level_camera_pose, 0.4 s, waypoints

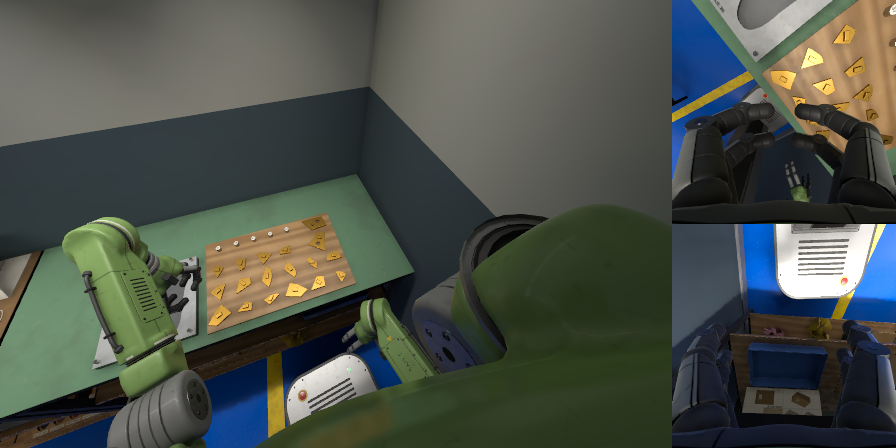R 104 849 147, 0 100 0, -91 0 -42, 126, tips 18 -74 147, 18 74 147, -18 74 147, -18 -74 147. L -397 594 203, 4 100 -2, 28 0 96, 19, tips 18 18 131, 18 -17 131, -18 -17 131, -18 17 131. Base. Head -25 54. Camera 1643, 0 81 59, 100 0 0
R526712287500600500409500458126t500500500i500500500m500500500r500500500 L401649301504600498528500596019t500500500i500500500m500500500r500500500 B500500500 E500500

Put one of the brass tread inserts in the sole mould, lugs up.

L401648301504600498528500596019 B551446447
